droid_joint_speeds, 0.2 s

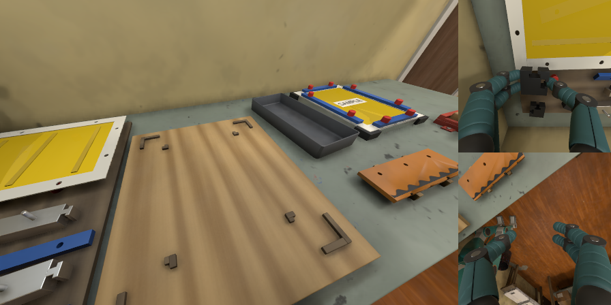R joints 101 109 -98 119 -77 78 -62, 333 -431 200, -1 0 -100, 1 -100 0, 59, tips 0 -39 146, 12 38 147, -12 38 147. L joints 32 103 -51 82 108 -63 14, 336 638 85, 3 1 -100, -91 -42 -3, 37, tips 0 27 145, 12 -28 146, -12 -28 146. Torso joints 483. Base. Head 12 41. Camera 190 17 246, 74 15 -66, 20 -98 0

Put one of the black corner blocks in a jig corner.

[0.00, 0.00, 0.00, 0.00, 0.00, 0.00, 0.00, 0.52, 0.000, 0.000, 0.000, 0.000, 0.000, 0.000, 0.000, 0.000, 0.000, 0.22, -0.14, 0.15, 0.66, -0.46, -0.13, 0.25, 0.82, 0.000, 0.000, 0.000, 0.000, 0.000, 0.000, 0.000, 0.000, 0.000, 0.000, 0.000, 0.000, 0.00, 0.00, 0.00]
